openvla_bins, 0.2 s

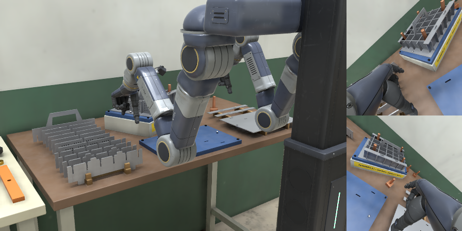R 184 -109 1436, 0 96 30, -56 -25 79, 69, tips 15 -12 123, 21 106 124, 5 38 102, -9 36 104, -21 40 105. L -158 3 1297, 0 96 30, 56 25 -79, 68, tips 15 12 123, 21 -106 124, 6 -35 72, -9 -33 67, -19 -30 71. Base. Camera 505, 0 -95 -30

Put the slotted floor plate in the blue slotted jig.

128 128 127 128 128 128 174 128 128 128 128 128 128 128 124 121 128 123 122 129 127 128 128 128 128 128 128 128 179 128 128 128 128 128 128 128 128 128 128 128 128 128 128 126 128 128 128
